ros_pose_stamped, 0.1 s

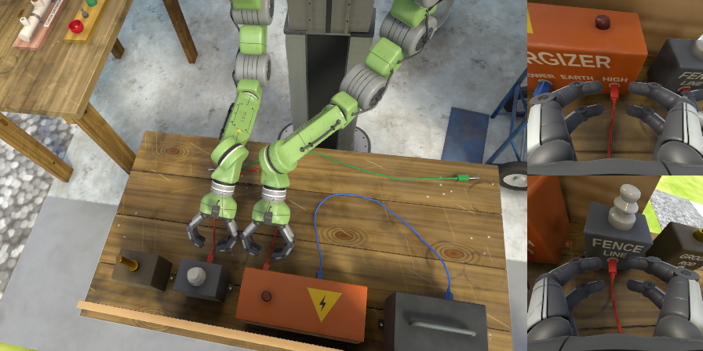R 636 -234 85, 83 -15 -54, 0 -97 26, 32, tips 18 -24 131, 18 23 131, -18 24 131, -18 -24 131. L 637 -83 88, 83 -4 -56, -1 -100 5, 32, tips 18 24 130, 18 -24 131, -18 -24 131, -18 24 131. Base. Camera 843 59 1041, -40 -18 -90, -17 98 -12
right_pose: {position: {x: 0.6357, y: -0.2341, z: 0.0852}, orientation: {x: 0.876, y: 0.059, z: 0.465, w: 0.116}}
right_gripper: {position: 0.0316}
right_thumb: {thumb_x: 0.0184, thumb_y: -0.0242, thumb_z: 0.1309}
right_index: {index_x: 0.0184, index_y: 0.0234, index_z: 0.1307}
right_middle: {middle_x: -0.0184, middle_y: 0.0242, middle_z: 0.1309}
right_ring: {ring_x: -0.0184, ring_y: -0.0236, ring_z: 0.1308}
left_pose: {position: {x: 0.6369, y: -0.0830, z: 0.0882}, orientation: {x: 0.883, y: 0.008, z: 0.469, w: 0.026}}
left_gripper: {position: 0.0321}
left_thumb: {thumb_x: 0.0184, thumb_y: 0.0242, thumb_z: 0.1304}
left_index: {index_x: 0.0184, index_y: -0.0239, index_z: 0.1306}
left_middle: {middle_x: -0.0184, middle_y: -0.0239, middle_z: 0.1310}
left_ring: {ring_x: -0.0184, ring_y: 0.0240, ring_z: 0.1310}
base: {forward: 0.0000, left: 0.0000, turn_left: 0.000}

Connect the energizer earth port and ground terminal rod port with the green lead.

right_pose: {position: {x: 0.6179, y: -0.2354, z: 0.1005}, orientation: {x: 0.876, y: 0.058, z: 0.465, w: 0.116}}
right_gripper: {position: 0.0321}
right_thumb: {thumb_x: 0.0184, thumb_y: -0.0242, thumb_z: 0.1310}
right_index: {index_x: 0.0184, index_y: 0.0233, index_z: 0.1305}
right_middle: {middle_x: -0.0184, middle_y: 0.0245, middle_z: 0.1311}
right_ring: {ring_x: -0.0184, ring_y: -0.0234, ring_z: 0.1308}
left_pose: {position: {x: 0.6189, y: -0.0828, z: 0.1036}, orientation: {x: 0.883, y: 0.008, z: 0.468, w: 0.025}}
left_gripper: {position: 0.0316}
left_thumb: {thumb_x: 0.0184, thumb_y: 0.0236, thumb_z: 0.1313}
left_index: {index_x: 0.0184, index_y: -0.0240, index_z: 0.1310}
left_middle: {middle_x: -0.0184, middle_y: -0.0236, middle_z: 0.1309}
left_ring: {ring_x: -0.0184, ring_y: 0.0239, ring_z: 0.1311}
